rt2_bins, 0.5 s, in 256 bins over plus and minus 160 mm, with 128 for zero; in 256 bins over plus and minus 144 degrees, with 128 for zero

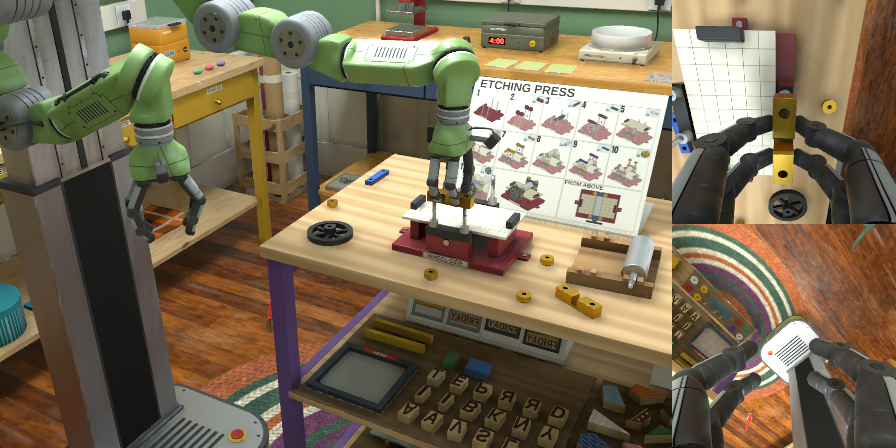R 343 -193 196, 0 0 -100, -65 -76 0, 48, tips 18 -32 146, 18 32 147, -18 32 146, -18 -32 147. L 658 242 141, 0 0 -100, -1 -100 0, 13, tips 19 14 146, 18 -15 146, -18 -15 146, -18 14 146. Base. Camera 1160 -976 715, -48 76 -43, 86 52 -4

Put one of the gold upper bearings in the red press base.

0 128 128 128 128 128 128 158 128 128 128 128 128 128 128 128 128 128 128 128 128 128 118 128 128 128 255 128 128 128 128 128 128 128 128 128 128 128 128 128 128 128
